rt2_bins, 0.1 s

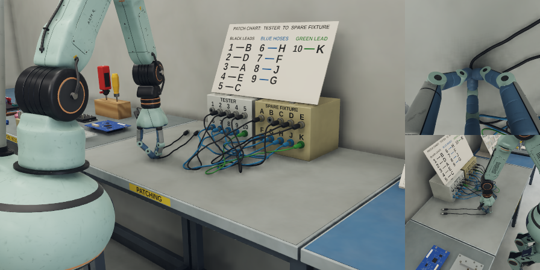R 324 96 15, -1 -2 -100, 79 -61 1, 0, tips 0 -7 145, 5 3 144, -5 3 144. Base. Camera -468 -923 415, 68 69 -26, 70 -71 -4

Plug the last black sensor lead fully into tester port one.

0 123 132 128 128 127 122 255 128 123 131 134 131 133 122 132 133 128 128 128
